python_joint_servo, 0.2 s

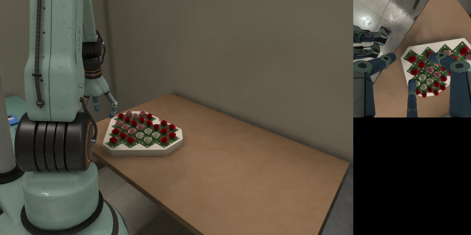R joints -50 11 126 -10 34 52, 245 297 984, 5 5 -100, 99 11 6, 69, tips 0 -43 147, 37 21 147, -37 21 146. Torso joints 289. Base. Camera -179 -437 1421, 67 57 -48, 66 -75 3
arm.servo_j([-0.871, 0.200, 2.205, -0.182, 0.594, 0.899])
arm.gripper.move(0.069)
arm.move_thumb(0.000, -0.043, 0.147)
arm.move_index(0.037, 0.021, 0.147)
arm.move_middle(-0.037, 0.021, 0.146)
torso.move(0.289)
base.move(0.000, 0.000, 0.000)

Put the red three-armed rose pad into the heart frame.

arm.servo_j([-0.984, 0.158, 2.304, -0.238, 0.427, 0.954])
arm.gripper.move(0.070)
arm.move_index(0.037, 0.022, 0.147)
